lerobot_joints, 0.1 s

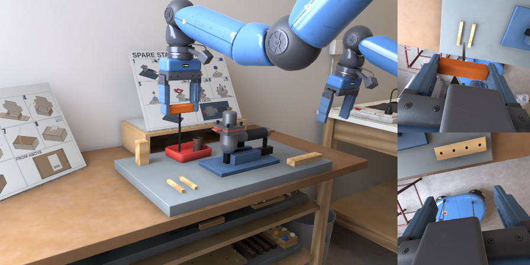R joints -8 4 109 -2 -102 9, 491 -164 202, 20 -1 -98, -3 -100 0, 94. L joints 7 35 71 0 -106 -8, 633 283 245, 0 0 -100, -2 -100 0, 75. Torso joints 845. Base. Camera -100 740 419, 79 -56 -27, -57 -82 2
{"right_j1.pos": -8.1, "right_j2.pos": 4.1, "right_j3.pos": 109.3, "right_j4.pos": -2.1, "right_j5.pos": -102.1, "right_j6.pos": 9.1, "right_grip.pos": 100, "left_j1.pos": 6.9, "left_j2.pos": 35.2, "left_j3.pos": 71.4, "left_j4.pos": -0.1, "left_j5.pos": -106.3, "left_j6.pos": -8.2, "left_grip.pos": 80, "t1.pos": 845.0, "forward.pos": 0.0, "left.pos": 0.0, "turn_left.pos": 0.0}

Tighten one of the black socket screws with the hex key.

{"right_j1.pos": -8.0, "right_j2.pos": 4.1, "right_j3.pos": 109.2, "right_j4.pos": -2.0, "right_j5.pos": -102.0, "right_j6.pos": 9.0, "right_grip.pos": 100, "left_j1.pos": 2.9, "left_j2.pos": 37.4, "left_j3.pos": 72.0, "left_j4.pos": -0.1, "left_j5.pos": -109.1, "left_j6.pos": -4.4, "left_grip.pos": 69, "t1.pos": 845.0, "forward.pos": 0.0, "left.pos": 0.0, "turn_left.pos": 0.0}
